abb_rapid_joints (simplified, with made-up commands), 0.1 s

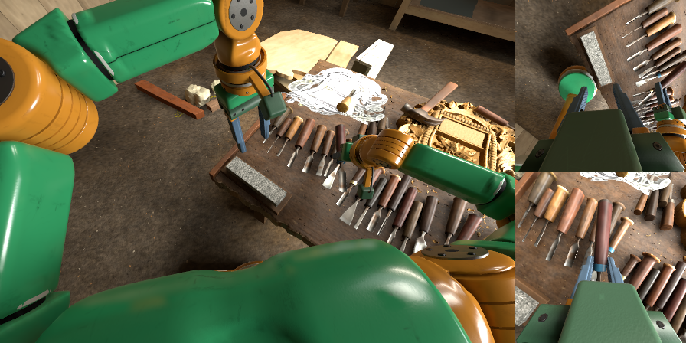R joints 18 76 -33 128 42 -75 69, 376 -305 702, 48 -17 -86, -34 -94 0, 23. L joints 113 -3 -95 66 115 -89 92, 369 -52 850, 1 -9 -100, 41 -91 8, 46. Torso joints 616. Camera 118 -14 1167, 48 -9 -87, -18 -98 0
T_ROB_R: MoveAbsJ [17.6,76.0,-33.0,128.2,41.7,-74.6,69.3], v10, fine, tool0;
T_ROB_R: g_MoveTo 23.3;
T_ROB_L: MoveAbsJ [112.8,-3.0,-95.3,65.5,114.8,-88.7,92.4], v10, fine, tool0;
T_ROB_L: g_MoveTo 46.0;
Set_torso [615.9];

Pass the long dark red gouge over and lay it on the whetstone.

T_ROB_R: MoveAbsJ [17.6,78.4,-32.7,130.3,44.8,-69.8,62.6], v150, fine, tool0;
T_ROB_R: g_MoveTo 0.0;
T_ROB_L: MoveAbsJ [111.6,-3.1,-96.5,65.1,113.4,-86.0,97.1], v80, fine, tool0;
